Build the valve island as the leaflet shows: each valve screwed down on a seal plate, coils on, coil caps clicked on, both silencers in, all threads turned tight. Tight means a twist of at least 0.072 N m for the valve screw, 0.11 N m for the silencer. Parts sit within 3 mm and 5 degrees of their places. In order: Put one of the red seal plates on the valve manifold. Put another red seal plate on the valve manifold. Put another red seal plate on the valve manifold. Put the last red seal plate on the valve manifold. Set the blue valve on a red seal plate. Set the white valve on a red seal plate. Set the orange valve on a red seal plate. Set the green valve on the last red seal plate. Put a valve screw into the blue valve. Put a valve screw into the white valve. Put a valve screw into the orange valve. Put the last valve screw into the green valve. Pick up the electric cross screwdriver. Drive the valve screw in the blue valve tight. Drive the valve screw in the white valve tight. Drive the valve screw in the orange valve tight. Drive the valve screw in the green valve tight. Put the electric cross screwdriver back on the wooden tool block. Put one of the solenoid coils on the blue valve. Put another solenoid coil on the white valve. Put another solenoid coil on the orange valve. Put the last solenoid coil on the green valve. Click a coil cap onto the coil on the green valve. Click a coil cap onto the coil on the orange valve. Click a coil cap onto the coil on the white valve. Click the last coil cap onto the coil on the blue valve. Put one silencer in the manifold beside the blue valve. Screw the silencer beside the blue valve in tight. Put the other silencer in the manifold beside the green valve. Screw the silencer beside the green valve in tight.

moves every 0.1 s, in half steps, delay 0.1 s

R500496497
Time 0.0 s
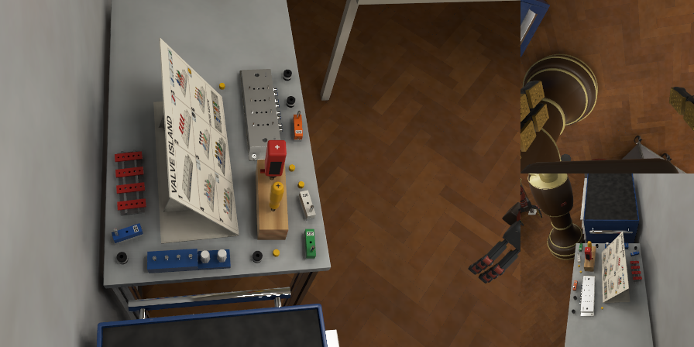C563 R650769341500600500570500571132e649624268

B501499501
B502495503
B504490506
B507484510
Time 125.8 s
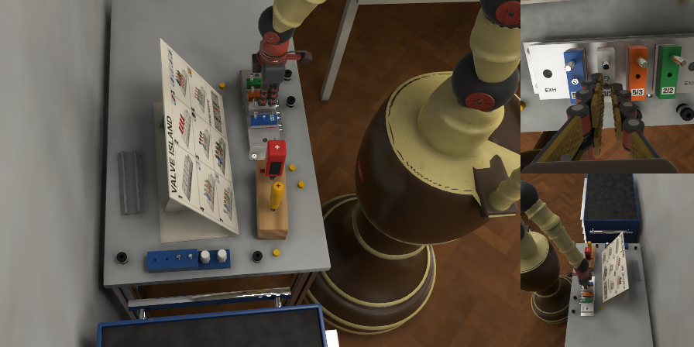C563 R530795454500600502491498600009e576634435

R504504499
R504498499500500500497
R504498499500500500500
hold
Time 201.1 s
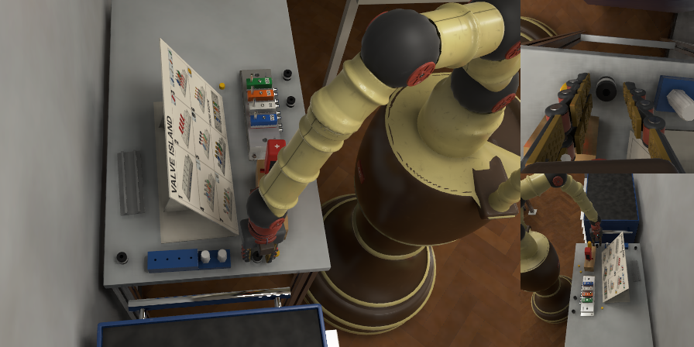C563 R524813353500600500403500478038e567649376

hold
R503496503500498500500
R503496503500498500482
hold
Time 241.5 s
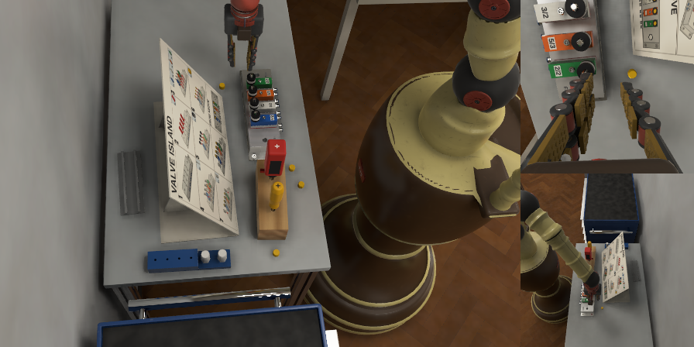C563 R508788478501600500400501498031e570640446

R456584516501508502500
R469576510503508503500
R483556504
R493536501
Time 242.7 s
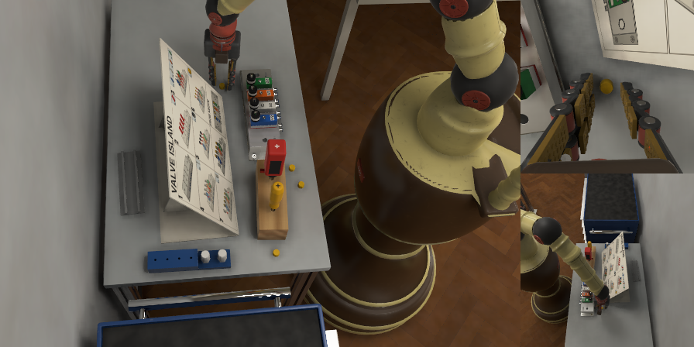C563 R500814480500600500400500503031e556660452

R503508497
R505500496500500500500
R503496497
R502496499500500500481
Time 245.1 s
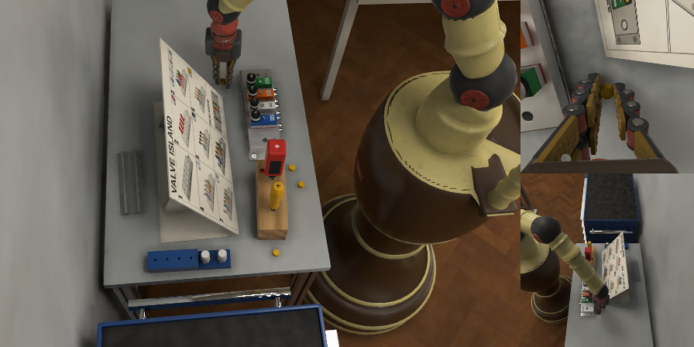C563 R503806479499600500400499501015e563650449

R562406478499488498500
R565418475499488498500
R563434476499488498500
R546474483
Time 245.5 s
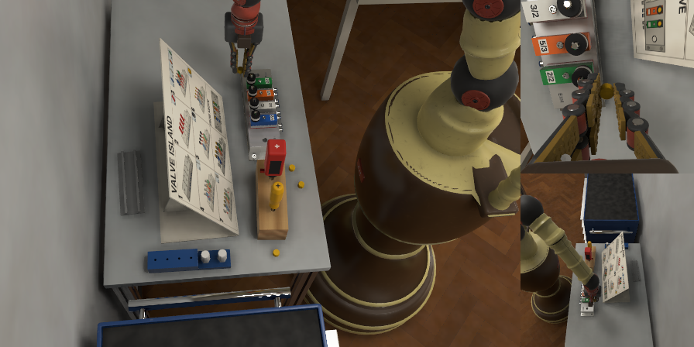C563 R514789475499600500400499494015e574638445

R522510492500496497500
R506518498
hold
R502496499
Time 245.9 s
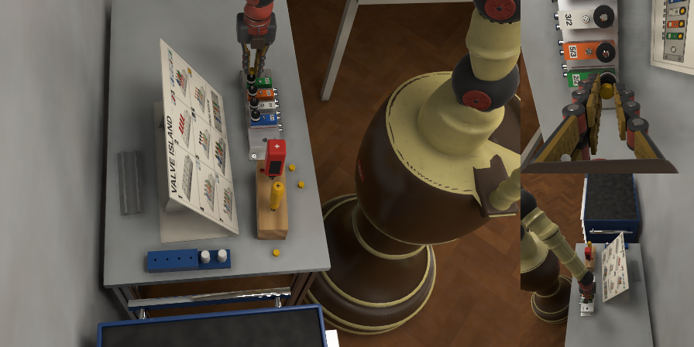C563 R520788473500600500400500490015e577635444

hold
hold
hold
R502504499
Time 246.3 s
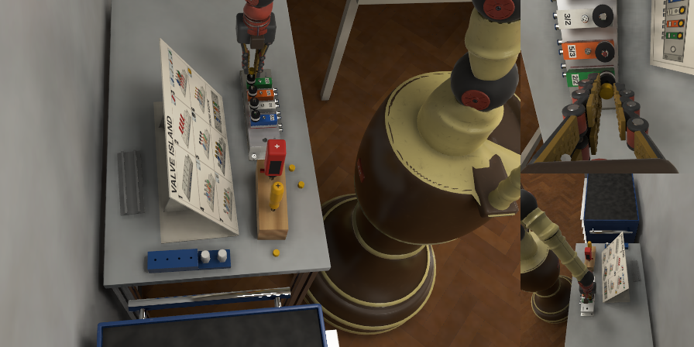C563 R520788473500600500400500491015e577635443

R502510499
R503512497
R503508497
R503504497
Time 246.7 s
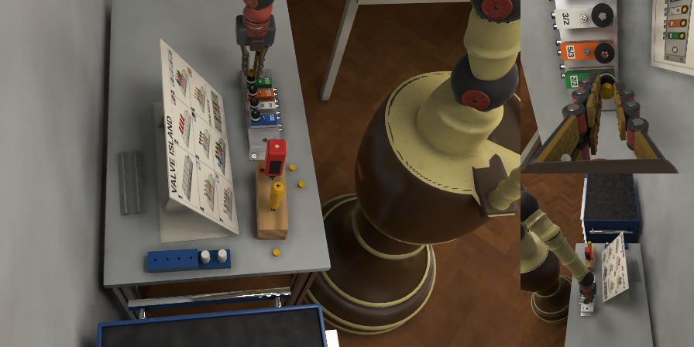C563 R520790473500600500400500491015e576637444

hold
hold
hold
R502502499
R502510499
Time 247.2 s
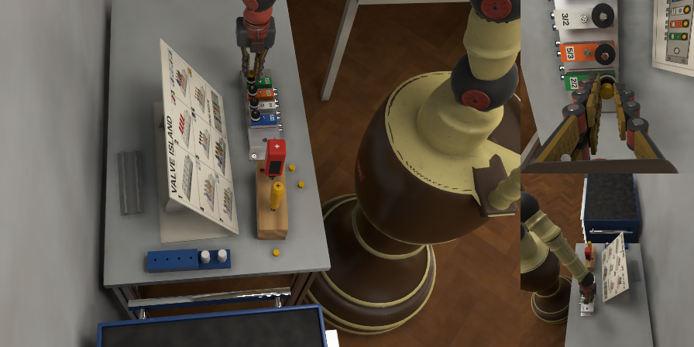C563 R520791473500600500400500491015e575637444

R502514499
R502514499
R503514497
hold
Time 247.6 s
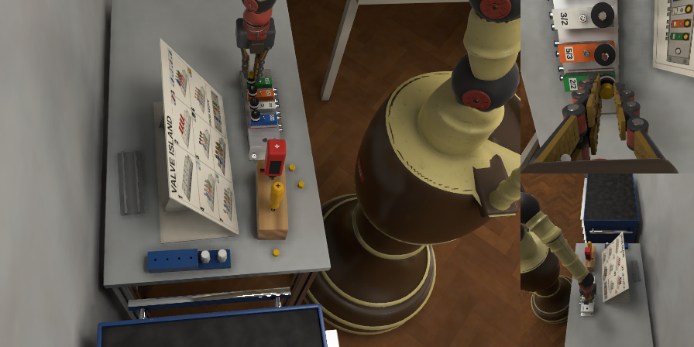C563 R520792473500600500400500491015e574638445

hold
R503502497
R503494497
R503492497
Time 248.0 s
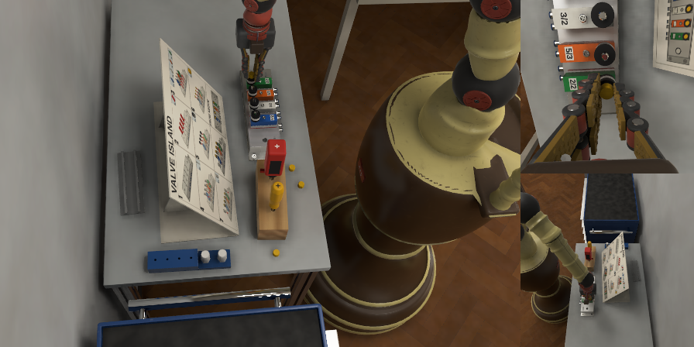C563 R520792473500600500400500491015e574638445

hold
hold
R503494497500500500510
R503496497499500498508
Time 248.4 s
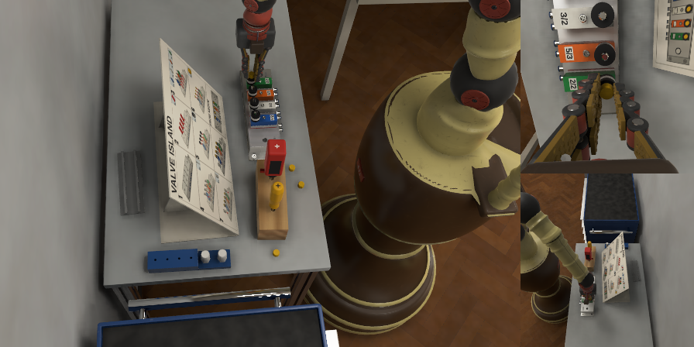C563 R520792473500600500400500490015e575638444

hold
hold
hold
R502496499
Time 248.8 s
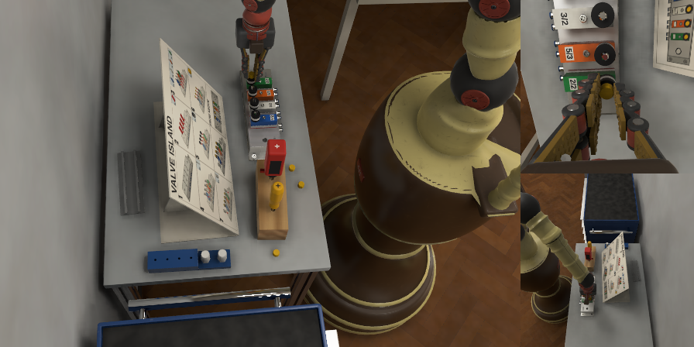C563 R520792473500600500400500490019e575638445

hold
hold
hold
R503480497
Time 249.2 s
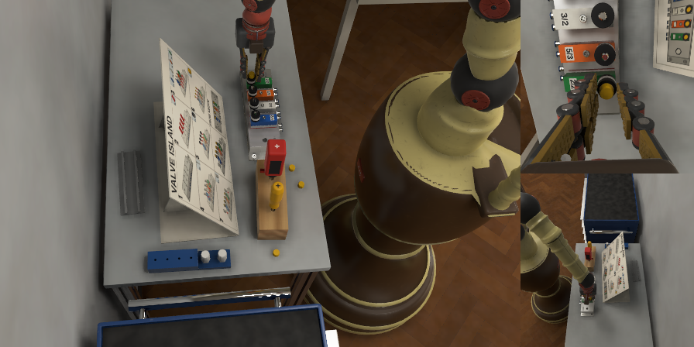C563 R520792473500600500400500490023e574638445

R503460495501500502508
R510436481
R522430461500502500500
R533446436500504500500
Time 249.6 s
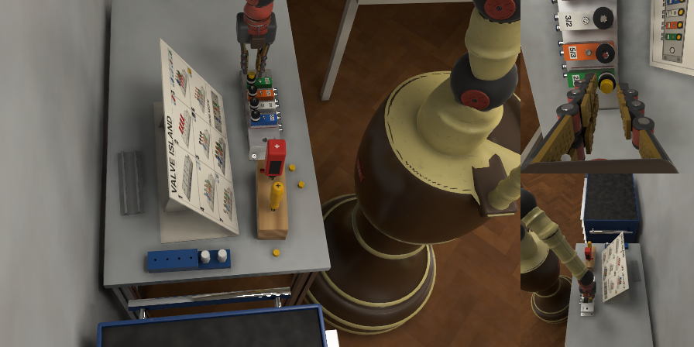C563 R521785472500600500400500491023e579633442

R544476418499506498500
R547504409499506498500
R546520408499506498500
R546530411497506500500
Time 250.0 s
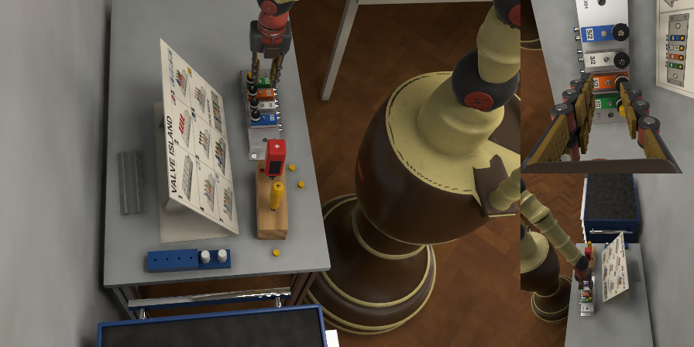C563 R530780454500600501400500495031e588626430

R545534414497506500500
R547540415497506500500
R545546416
R542550419498504501500
